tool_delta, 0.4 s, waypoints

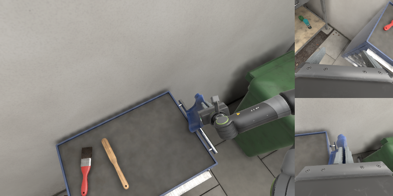R 201 780 391, -11 63 77, 95 -17 28, 7. L -346 843 -318, -46 76 46, 54 -17 83, 110. Camera 1906, -7 87 49, 100 8 0

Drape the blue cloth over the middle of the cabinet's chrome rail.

R498513499499500499497 L500498501500500500500
